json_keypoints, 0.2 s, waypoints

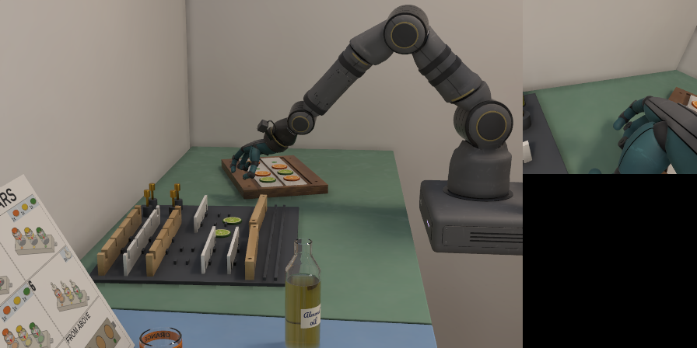R 609 -83 915, 46 31 -83, 58 -82 1, 34, tips 13 7 93, 13 72 93, 5 36 62. Base. Camera 357 1613 1370, 11 -96 -25, -99 -11 -1
{"arm": {"points": [554.4, -120.9, 1014.8, 593.7, -61.2, 914.6, 625.0, -105.7, 915.2], "thumb": [12.8, 7.0, 93.2], "index": [12.6, 72.0, 93.3], "middle": [5.2, 36.1, 61.7]}, "base": [0.0, 0.0, 0.000]}

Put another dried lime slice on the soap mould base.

{"arm": {"points": [555.9, -51.7, 1013.5, 590.4, 10.9, 913.3, 625.1, -31.1, 913.9], "thumb": [12.7, 6.3, 93.2], "index": [12.5, 72.6, 94.1], "middle": [5.2, 36.1, 61.9]}}
